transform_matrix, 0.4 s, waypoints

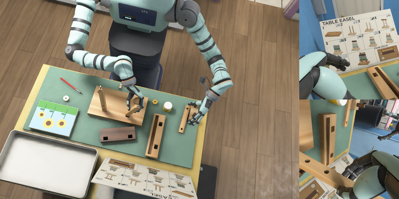R 563 89 193, 81 -10 -58, -2 98 -19, 15, tips 13 26 104, 20 54 105, 5 54 104. L 515 351 186, 19 -59 -79, -98 -14 -13, 81, tips 13 10 103, 20 -89 104, 5 -90 105. Base. Camera 999 161 1312, -41 -1 -91, -21 97 9
right matrix: -0.589 -0.022 0.808 0.563 -0.167 0.981 -0.095 0.089 -0.791 -0.191 -0.582 0.193; gripper: 0.015; thumb: 0.013 0.026 0.104; index: 0.020 0.054 0.105; middle: 0.005 0.054 0.104
left matrix: 0.038 -0.981 0.189 0.515 -0.797 -0.144 -0.587 0.351 0.603 -0.128 -0.788 0.186; gripper: 0.081; thumb: 0.013 0.010 0.103; index: 0.020 -0.089 0.104; middle: 0.005 -0.090 0.105
base: 0.000 0.000 0.000

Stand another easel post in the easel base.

right matrix: -0.589 -0.026 0.807 0.563 -0.165 0.982 -0.089 0.088 -0.791 -0.186 -0.583 0.190; gripper: 0.000; thumb: 0.015 0.045 0.097; index: 0.018 0.045 0.102; middle: 0.005 0.045 0.101
